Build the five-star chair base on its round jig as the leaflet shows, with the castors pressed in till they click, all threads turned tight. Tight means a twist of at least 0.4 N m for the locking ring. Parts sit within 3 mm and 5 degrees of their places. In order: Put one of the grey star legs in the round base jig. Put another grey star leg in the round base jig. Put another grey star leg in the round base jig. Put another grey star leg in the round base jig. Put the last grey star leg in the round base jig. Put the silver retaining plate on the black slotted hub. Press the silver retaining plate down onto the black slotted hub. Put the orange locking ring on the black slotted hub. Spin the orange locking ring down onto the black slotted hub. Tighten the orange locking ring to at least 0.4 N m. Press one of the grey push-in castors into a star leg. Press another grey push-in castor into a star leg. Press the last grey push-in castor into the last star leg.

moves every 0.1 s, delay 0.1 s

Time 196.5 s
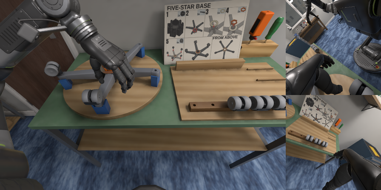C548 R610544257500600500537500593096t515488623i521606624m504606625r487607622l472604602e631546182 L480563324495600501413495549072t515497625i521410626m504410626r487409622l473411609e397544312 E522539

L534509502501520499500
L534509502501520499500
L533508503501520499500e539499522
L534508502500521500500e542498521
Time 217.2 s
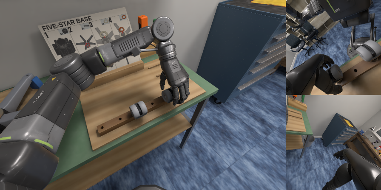C548 R609544256500600500537500593096t515488623i521606624m504606625r487607622l472604602e630546182 L523589334497600504453495588071t515496625i521411625m504410625r487410622l473409609e445555331 E522539

Lt500496500i500505500m500505500r500504500l500505501
Lt500496500i500505500m500505500r500505500l500505500
Lt500496500i500505500m500505500l500505500
Lt500496500i500505500m500505500r500505500l500504500
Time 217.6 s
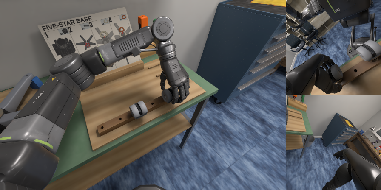C548 R609544256500600500537500593096t515488623i521606624m504606625r487607622l472604602e630546182 L523589334497600504453495588059t515491625i521418625m504417625r487416622l473417609e445555331 E522539

Lt500496500i500505500m500505500r500505500l500504500
Lt500496500i500505500m500505500r500505500l500505500
Lt500496500i500505500m500505500r500505500
Lt500493500i500503500m500502500r500505500l500504500
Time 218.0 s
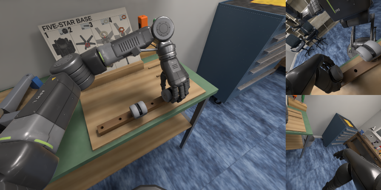C548 R609544256500600500537500593096t515488623i521606624m504606625r487607622l472604602e630546182 L523589334497600504453495588052t515488625i521422626m504422626r487422622l473422609e445555331 E522539

Lt501478496i499510498m500505498r500504499
Lt503463490i499518496m500509497r501505499
Lt503460488i499520495m500510497r501506499
Lt502460488i500524495m500514497l500501500
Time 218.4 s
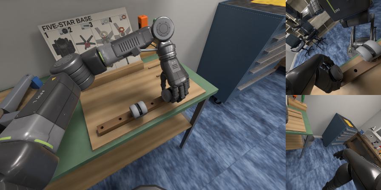C548 R609544256500600500537500593096t515488623i521606624m504606625r487607622l472604602e630546182 L523589334497600504453495588048t516485624i521422625m504422625r487423622l473424609e445556331 E522539

Ll500503500
hold
hold
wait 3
L498493500
